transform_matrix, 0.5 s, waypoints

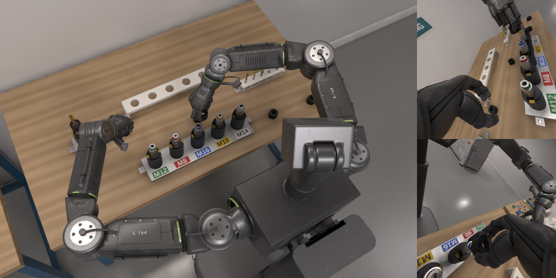R 468 29 217, 0 -1 -100, -39 92 -1, 30, tips 12 17 104, 20 60 105, 5 60 105, -8 35 47, -18 35 43. L 518 292 205, 0 -1 -100, -65 76 0, 35, tips 12 -16 105, 20 -62 105, 6 -63 105, -8 -34 56, -18 -33 50. Base. Camera -79 367 1284, 38 -26 -89, -48 -87 5
right matrix: -0.920 -0.393 -0.003 0.468 -0.393 0.920 -0.008 0.029 0.006 -0.006 -1.000 0.217; gripper: 0.030; thumb: 0.012 0.017 0.104; index: 0.020 0.060 0.105; middle: 0.005 0.060 0.105; ring: -0.008 0.035 0.047; little: -0.018 0.035 0.043
left matrix: -0.756 -0.655 0.000 0.518 -0.655 0.756 -0.006 0.292 0.004 -0.004 -1.000 0.205; gripper: 0.035; thumb: 0.012 -0.016 0.105; index: 0.020 -0.062 0.105; middle: 0.006 -0.063 0.105; ring: -0.008 -0.034 0.056; little: -0.018 -0.033 0.050
base: 0.000 0.000 0.000

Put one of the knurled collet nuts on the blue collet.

right matrix: -0.907 -0.421 -0.003 0.464 -0.421 0.907 -0.002 0.048 0.004 0.000 -1.000 0.201; gripper: 0.016; thumb: 0.012 0.032 0.101; index: 0.019 0.052 0.103; middle: 0.005 0.053 0.103; little: -0.018 0.036 0.042
left matrix: -0.710 -0.705 -0.002 0.524 -0.705 0.710 0.002 0.316 0.000 0.003 -1.000 0.202; gripper: 0.034; index: 0.020 -0.063 0.105; ring: -0.008 -0.034 0.055; little: -0.017 -0.033 0.049
